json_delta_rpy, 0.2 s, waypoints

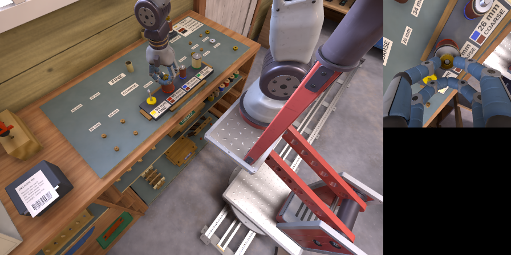R 636 150 934, 0 0 -100, -85 -53 0, 16, tips 19 -16 146, 18 17 146, -18 6 142, -18 -5 142. Base. Camera 228 465 1444, 32 -38 -87, -75 -66 1

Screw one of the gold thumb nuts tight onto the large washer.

{"arm": {"position": {"x": -0.3, "y": -0.1, "z": 1.0}, "rotation": {"roll": -0.1, "pitch": -0.1, "yaw": -0.1}, "grip": 0.14, "thumb": {"thumb_x": 0.0, "thumb_y": -0.8, "thumb_z": 0.0}, "index": {"index_x": 0.0, "index_y": 1.1, "index_z": 0.2}, "middle": {"middle_x": 0.0, "middle_y": 1.2, "middle_z": 0.2}, "ring": {"ring_x": 0.0, "ring_y": -1.2, "ring_z": 0.2}}}
